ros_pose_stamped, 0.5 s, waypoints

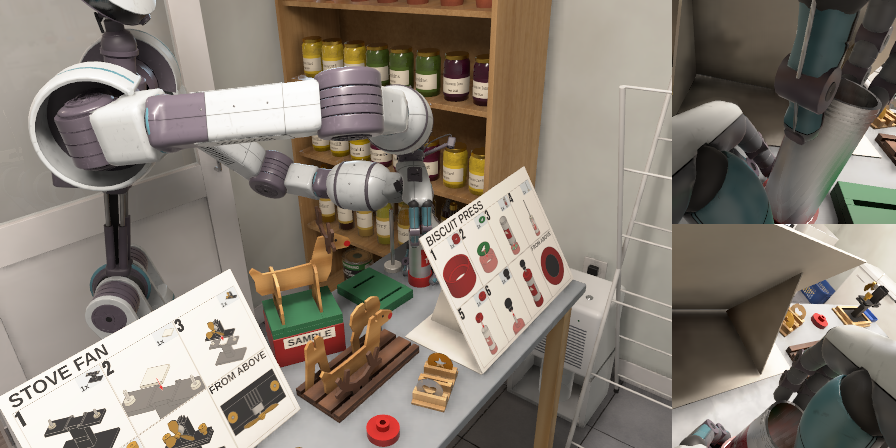R 657 -121 140, -3 -1 -100, -25 -97 2, 57, tips 21 19 153, 34 96 155, 9 97 155. L 663 -116 18, -53 -52 -67, -70 71 0, 33, tips 22 -21 153, 22 -94 155, 9 -56 79. Base. Camera 333 -1319 840, 9 88 -47, 99 -15 -8
right_pose: {position: {x: 0.6574, y: -0.1205, z: 0.1405}, orientation: {x: 0.992, y: -0.125, z: -0.012, w: 0.008}}
right_gripper: {position: 0.0565}
right_thumb: {thumb_x: 0.0214, thumb_y: 0.0194, thumb_z: 0.1531}
right_index: {index_x: 0.0342, index_y: 0.0961, index_z: 0.1546}
right_middle: {middle_x: 0.0092, middle_y: 0.0966, middle_z: 0.1547}
left_pose: {position: {x: 0.6631, y: -0.1157, z: 0.0185}, orientation: {x: 0.348, y: -0.845, z: 0.154, w: 0.375}}
left_gripper: {position: 0.0333}
left_thumb: {thumb_x: 0.0217, thumb_y: -0.0211, thumb_z: 0.1532}
left_index: {index_x: 0.0215, index_y: -0.0936, index_z: 0.1547}
left_middle: {middle_x: 0.0086, middle_y: -0.0559, middle_z: 0.0791}
base: {forward: 0.0000, left: 0.0000, turn_left: 0.000}

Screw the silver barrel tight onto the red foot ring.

right_pose: {position: {x: 0.6574, y: -0.1212, z: 0.1406}, orientation: {x: 0.923, y: 0.384, z: -0.002, w: 0.011}}
right_gripper: {position: 0.0564}
right_thumb: {thumb_x: 0.0209, thumb_y: 0.0200, thumb_z: 0.1531}
right_index: {index_x: 0.0342, index_y: 0.0962, index_z: 0.1546}
right_middle: {middle_x: 0.0094, middle_y: 0.0969, middle_z: 0.1547}
left_pose: {position: {x: 0.6627, y: -0.1156, z: 0.0183}, orientation: {x: 0.348, y: -0.845, z: 0.154, w: 0.375}}
left_gripper: {position: 0.0178}
left_thumb: {thumb_x: 0.0250, thumb_y: -0.0514, thumb_z: 0.1470}
left_index: {index_x: 0.0259, index_y: -0.0638, index_z: 0.1477}
left_middle: {middle_x: 0.0087, middle_y: -0.0552, middle_z: 0.0797}
base: {forward: 0.0000, left: 0.0001, turn_left: 0.000}
